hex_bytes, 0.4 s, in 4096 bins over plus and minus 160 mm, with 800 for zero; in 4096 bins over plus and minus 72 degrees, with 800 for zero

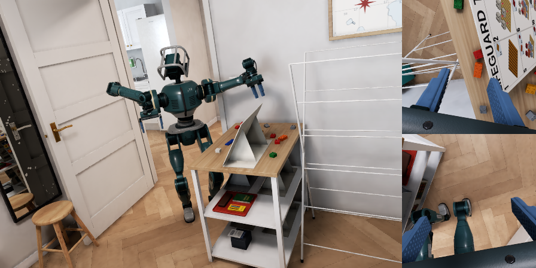R -402 533 1784, 0 100 0, -98 0 -20, 110. L 297 437 1809, 20 95 -24, -50 31 81, 52. Base. Camera 1531, -6 33 94, 99 17 0

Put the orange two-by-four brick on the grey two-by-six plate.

80080080080080080000048665F9C97F98027F4863800800800
